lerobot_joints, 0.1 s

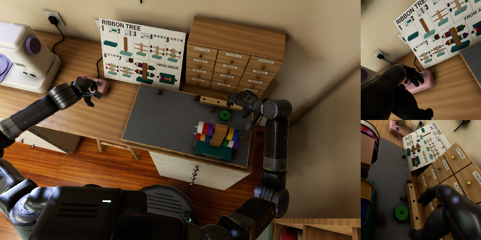R joints 39 38 -13 88 69 -84 -39, 535 -288 167, 10 3 -99, 60 80 8, 58, tips 15 10 125, 24 83 126, 7 84 125, -10 40 65, -21 40 59. L joints 60 66 -60 117 48 -77 61, 476 318 186, 0 0 -100, -98 -21 0, 58, tips 15 -10 124, 24 -83 125, 6 -83 126, -10 -40 66, -21 -39 59. Torso joints 319. Base. Camera 77 -132 1059, 38 7 -92, 18 -98 0
{"right_j1.pos": 39.0, "right_j2.pos": 38.0, "right_j3.pos": -12.8, "right_j4.pos": 88.2, "right_j5.pos": 68.7, "right_j6.pos": -83.5, "right_j7.pos": -39.0, "right_grip.pos": 61, "right_thumb_x.pos": 14.6, "right_thumb_y.pos": 10.4, "right_thumb_z.pos": 124.6, "right_index_x.pos": 23.7, "right_index_y.pos": 83.5, "right_index_z.pos": 125.7, "right_middle_x.pos": 6.7, "right_middle_y.pos": 83.7, "right_middle_z.pos": 125.3, "right_ring_x.pos": -9.5, "right_ring_y.pos": 40.3, "right_ring_z.pos": 65.5, "right_little_x.pos": -21.3, "right_little_y.pos": 39.5, "right_little_z.pos": 59.1, "left_j1.pos": 60.0, "left_j2.pos": 66.1, "left_j3.pos": -59.7, "left_j4.pos": 116.7, "left_j5.pos": 47.6, "left_j6.pos": -77.3, "left_j7.pos": 60.5, "left_grip.pos": 60, "left_thumb_x.pos": 15.2, "left_thumb_y.pos": -10.3, "left_thumb_z.pos": 124.3, "left_index_x.pos": 23.8, "left_index_y.pos": -82.9, "left_index_z.pos": 125.4, "left_middle_x.pos": 6.3, "left_middle_y.pos": -83.3, "left_middle_z.pos": 125.7, "left_ring_x.pos": -9.6, "left_ring_y.pos": -39.8, "left_ring_z.pos": 66.1, "left_little_x.pos": -21.0, "left_little_y.pos": -39.3, "left_little_z.pos": 59.2, "t1.pos": 319.5, "forward.pos": 0.0, "left.pos": 0.0, "turn_left.pos": 0.0}

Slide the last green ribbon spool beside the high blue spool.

{"right_j1.pos": 42.3, "right_j2.pos": 36.4, "right_j3.pos": -17.4, "right_j4.pos": 84.3, "right_j5.pos": 68.4, "right_j6.pos": -84.5, "right_j7.pos": -49.2, "right_grip.pos": 61, "right_thumb_x.pos": 14.6, "right_thumb_y.pos": 10.7, "right_thumb_z.pos": 124.6, "right_index_x.pos": 23.7, "right_index_y.pos": 83.7, "right_index_z.pos": 125.7, "right_middle_x.pos": 6.6, "right_middle_y.pos": 84.0, "right_middle_z.pos": 125.5, "right_ring_x.pos": -9.6, "right_ring_y.pos": 40.2, "right_ring_z.pos": 65.1, "right_little_x.pos": -21.1, "right_little_y.pos": 39.5, "right_little_z.pos": 58.5, "left_j1.pos": 60.0, "left_j2.pos": 66.1, "left_j3.pos": -59.7, "left_j4.pos": 116.7, "left_j5.pos": 47.6, "left_j6.pos": -77.2, "left_j7.pos": 60.5, "left_grip.pos": 60, "left_thumb_x.pos": 15.2, "left_thumb_y.pos": -10.6, "left_thumb_z.pos": 124.3, "left_index_x.pos": 23.8, "left_index_y.pos": -82.9, "left_index_z.pos": 125.4, "left_middle_x.pos": 6.3, "left_middle_y.pos": -83.5, "left_middle_z.pos": 125.7, "left_ring_x.pos": -9.7, "left_ring_y.pos": -39.7, "left_ring_z.pos": 66.1, "left_little_x.pos": -21.5, "left_little_y.pos": -39.3, "left_little_z.pos": 58.4, "t1.pos": 319.4, "forward.pos": 0.0, "left.pos": 0.0, "turn_left.pos": 0.0}
